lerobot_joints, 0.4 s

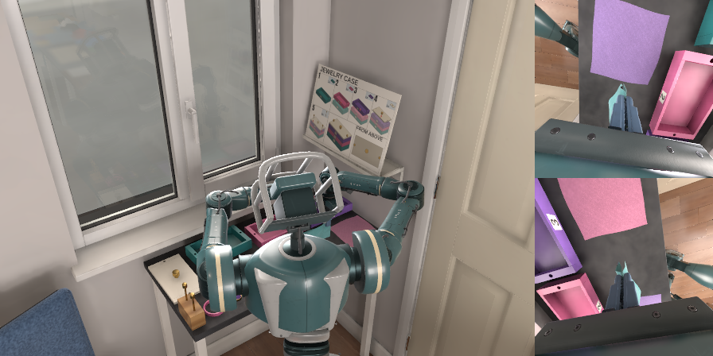R joints 103 43 -103 95 -81 85 118, 490 -208 113, 0 1 -100, -92 -38 -1, 2. L joints 96 -2 -93 76 97 -89 10, 442 -89 111, 0 1 -100, 92 38 0, 2. Torso joints 258. Base. Camera -979 203 1240, 85 -11 -52, -14 -99 -2
{"right_j1.pos": 103.0, "right_j2.pos": 43.3, "right_j3.pos": -103.0, "right_j4.pos": 95.3, "right_j5.pos": -80.7, "right_j6.pos": 84.7, "right_j7.pos": 118.0, "right_grip.pos": 2, "left_j1.pos": 96.2, "left_j2.pos": -2.0, "left_j3.pos": -93.2, "left_j4.pos": 75.7, "left_j5.pos": 96.8, "left_j6.pos": -88.6, "left_j7.pos": 9.8, "left_grip.pos": 2, "t1.pos": 258.5, "forward.pos": 0.0, "left.pos": 0.0, "turn_left.pos": 0.0}

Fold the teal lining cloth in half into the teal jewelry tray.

{"right_j1.pos": 104.7, "right_j2.pos": 38.7, "right_j3.pos": -103.4, "right_j4.pos": 98.2, "right_j5.pos": -79.1, "right_j6.pos": 84.3, "right_j7.pos": 129.8, "right_grip.pos": 0, "left_j1.pos": 96.8, "left_j2.pos": 6.8, "left_j3.pos": -92.2, "left_j4.pos": 85.1, "left_j5.pos": 96.8, "left_j6.pos": -89.8, "left_j7.pos": 5.7, "left_grip.pos": 1, "t1.pos": 259.4, "forward.pos": 0.0, "left.pos": 0.0, "turn_left.pos": 0.0}
